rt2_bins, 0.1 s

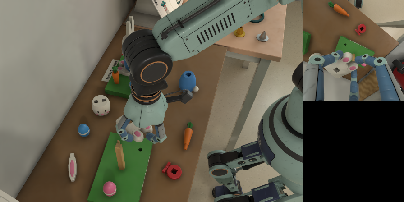R 431 117 179, 3 -1 -100, 31 95 0, 42, tips 0 -37 147, 11 6 139, -32 20 147. Base. Camera 434 507 807, -3 -61 -79, -100 5 0

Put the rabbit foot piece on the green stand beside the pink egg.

0 131 133 130 127 128 153 207 128 128 128 128 128 128 128 128 128 128 128 128
